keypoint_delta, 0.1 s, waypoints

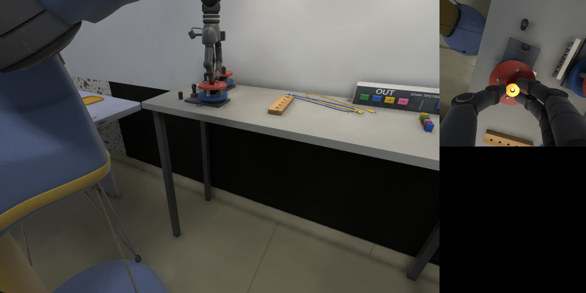R -31 190 920, -1 100 0, 22 0 97, 15, tips 0 -23 176, 15 16 177, -15 14 178. Base. Camera 1152, -1 48 87, 100 2 0

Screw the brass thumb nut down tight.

R500500501514500490486500508t500495500i500505500m500505500 B500500500
